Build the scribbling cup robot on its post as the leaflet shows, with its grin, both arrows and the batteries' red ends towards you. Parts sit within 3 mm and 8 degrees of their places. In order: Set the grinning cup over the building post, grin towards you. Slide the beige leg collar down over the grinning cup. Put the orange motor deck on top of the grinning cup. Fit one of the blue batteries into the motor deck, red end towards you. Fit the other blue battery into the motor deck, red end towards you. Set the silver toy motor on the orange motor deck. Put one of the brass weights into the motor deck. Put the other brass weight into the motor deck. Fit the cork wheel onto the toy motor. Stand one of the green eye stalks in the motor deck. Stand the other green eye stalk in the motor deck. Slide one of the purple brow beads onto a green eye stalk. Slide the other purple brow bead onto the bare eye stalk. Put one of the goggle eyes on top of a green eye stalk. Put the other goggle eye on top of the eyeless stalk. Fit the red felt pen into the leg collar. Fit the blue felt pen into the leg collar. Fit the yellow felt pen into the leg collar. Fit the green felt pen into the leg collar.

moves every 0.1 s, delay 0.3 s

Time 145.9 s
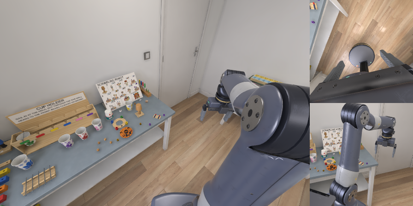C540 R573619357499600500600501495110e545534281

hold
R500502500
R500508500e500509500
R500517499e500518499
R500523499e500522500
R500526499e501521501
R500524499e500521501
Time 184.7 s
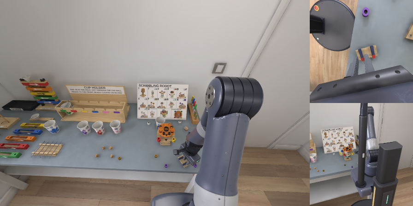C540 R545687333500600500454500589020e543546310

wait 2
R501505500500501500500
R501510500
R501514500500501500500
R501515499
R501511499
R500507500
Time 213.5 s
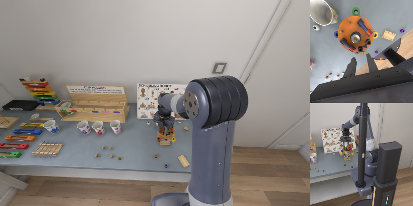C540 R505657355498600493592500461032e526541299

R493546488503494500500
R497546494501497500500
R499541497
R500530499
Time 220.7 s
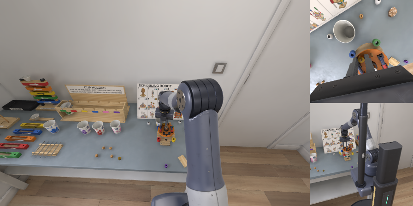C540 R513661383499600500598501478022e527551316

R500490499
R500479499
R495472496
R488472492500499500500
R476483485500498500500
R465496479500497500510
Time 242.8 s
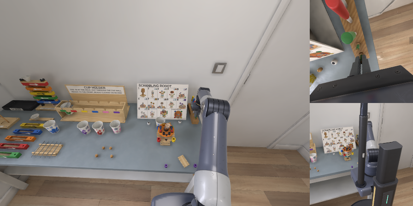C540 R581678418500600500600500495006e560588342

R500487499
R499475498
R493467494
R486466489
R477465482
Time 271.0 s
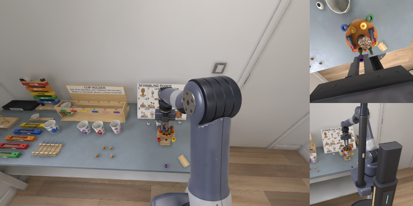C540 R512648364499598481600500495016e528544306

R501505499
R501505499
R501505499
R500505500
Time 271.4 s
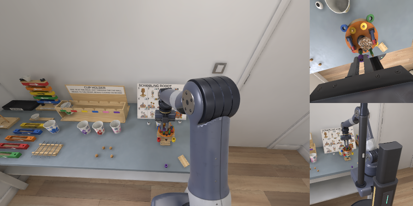C540 R512650364499598481600500495016e528544307

R500505500
R501505499
R501505499
R501505499
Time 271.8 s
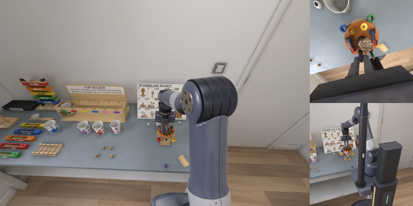C540 R512653364499598481600500495016e527545308

R501504499
R501503499
R500502499
R500502499
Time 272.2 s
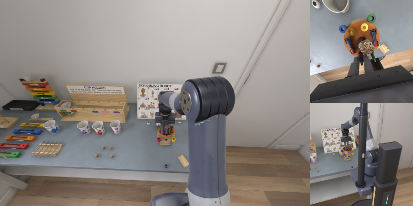C540 R512655364499598481600500495016e527546309

R501501500500499501510
R501500500500499501506
R501500499500500500500
R500499499
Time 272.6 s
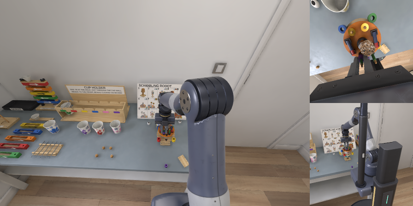C540 R512656364499598481600500495016e527546310

hold
hold
hold
hold
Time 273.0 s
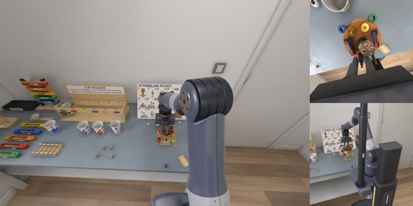C540 R512656364499598481600500496022e527546310

R501491499
R501481499
R501474499
R501474498
R502483490500501500500
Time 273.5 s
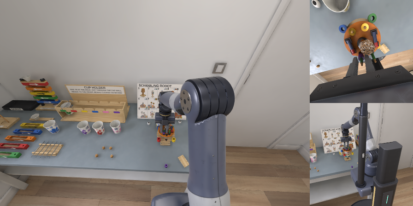C540 R512651364499598481600500496022e528545308

R502495480500503500500
R503509468500505500500
R504520459500506500510
R505525454500506500500
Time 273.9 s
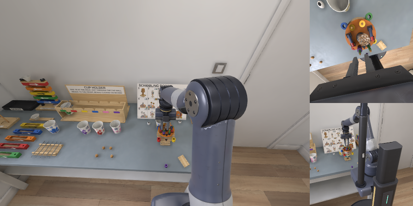C540 R512646358498598481600500493022e529541301

R504525454499506500500
R504527458499506500500
R503530465500505500500
R502538476500503500500
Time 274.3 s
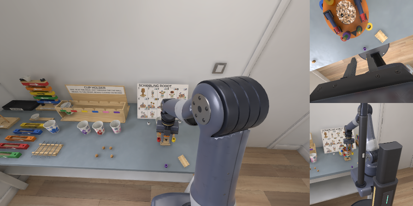C540 R514657339497598481599500483032e530538294

R502546485500502500500
R501546492
R501540496
R501530499500500501500
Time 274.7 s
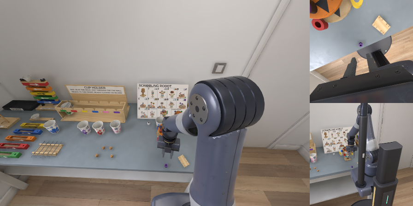C540 R515672330496598481598500479032e528541300

R500518500
R500508500
hold
hold
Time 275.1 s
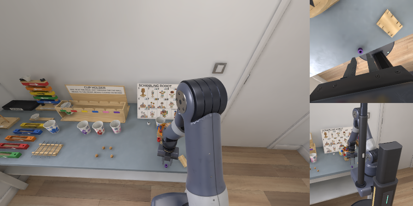C540 R515686329496598481598500479032e525548312

hold
R501505499
R501511499
R501515500
R501515500
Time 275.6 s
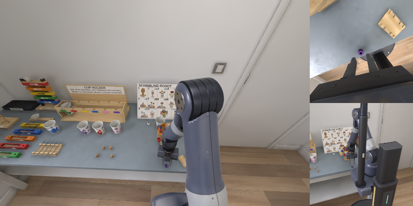C540 R515687329496598481598500479032e524549314

R501512500
R500507500
hold
hold
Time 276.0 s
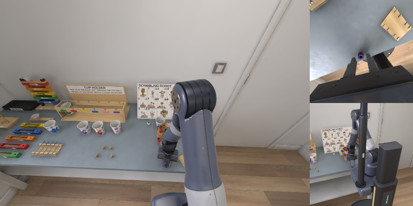C540 R515694329496598481598500479032e523554319

R501500499500500500468
hold
hold
hold
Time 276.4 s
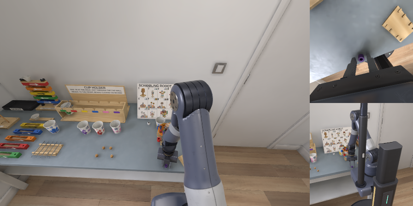C540 R515694329496598481598500479031e523554320

hold
hold
R500493500
R500483500
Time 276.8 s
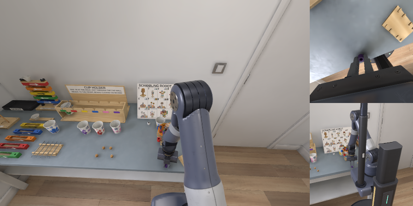C540 R515694329496598481598500479017e523554320

R501470500
R502458501
R502450504
R502447508499499500500
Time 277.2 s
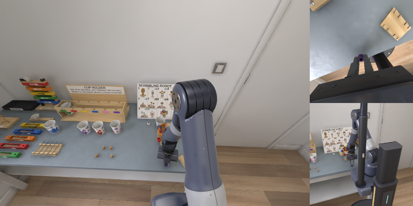C540 R515687329496598481598500479017e525549314

R503446513499498500500
R504447519500497500500
R505451526500496499500
R505455533500496499500
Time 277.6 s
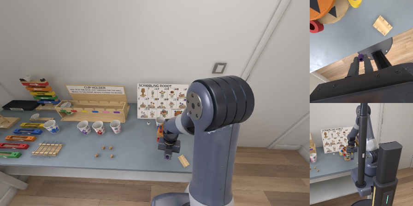C540 R516665333496598481598500480017e530539296

R506461539500495500500
R507467543500494500500
R507476544500494500500
R506486540500494500500
